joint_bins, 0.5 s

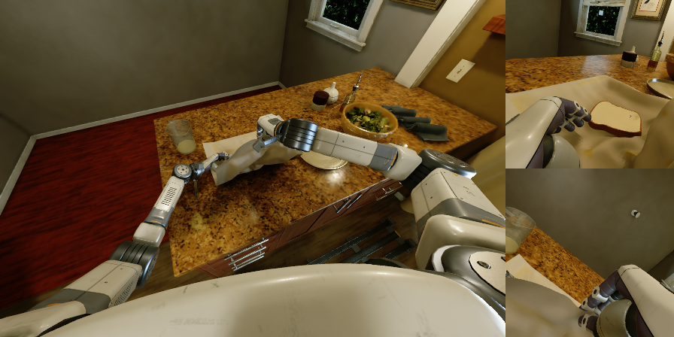R joints 58 48 -68 121 22 -64 60, 574 -116 1169, 35 10 -93, 90 26 36, 0, tips 15 42 124, 22 51 126, 4 48 126, -13 47 121, -28 49 109. L joints 27 11 -23 62 83 -43 -20, 625 22 957, -7 -77 -63, -95 25 -21, 87, tips 3 4 123, 21 -97 125, 4 -97 125, -12 -98 122, -28 -99 105. Torso joints 893. Base. Head -9 53. Camera 124 -11 1596, 59 -10 -80, -16 -99 0

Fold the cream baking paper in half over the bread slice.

129 127 128 126 131 128 126 0 128 128 128 128 128 128 128 128 128 128 128 128 128 128 128 161 118 142 63 150 113 83 230 138 128 130 128 128 128 128 128 128 128 128 128 128 128 128 128 128 128 128 128 128
